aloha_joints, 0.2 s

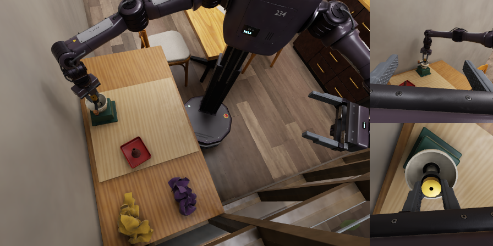R joints 63 60 -68 24 -77 -4 -15, 440 -658 1014, 0 0 -100, -92 40 0, 30. L joints 73 52 -46 84 -64 60 -122, 529 120 1463, -12 -99 -7, -99 12 7, 110. Torso joints 930. Base. Camera 818 -190 1852, -41 0 -91, -24 97 11
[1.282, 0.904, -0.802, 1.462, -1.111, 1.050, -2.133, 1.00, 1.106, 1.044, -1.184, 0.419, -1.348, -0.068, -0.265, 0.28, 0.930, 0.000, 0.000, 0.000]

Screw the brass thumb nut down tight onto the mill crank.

[1.282, 0.903, -0.801, 1.464, -1.111, 1.049, -2.131, 1.00, 1.080, 1.031, -1.081, 0.382, -1.359, -0.140, 0.162, 0.00, 0.930, 0.000, 0.000, 0.000]
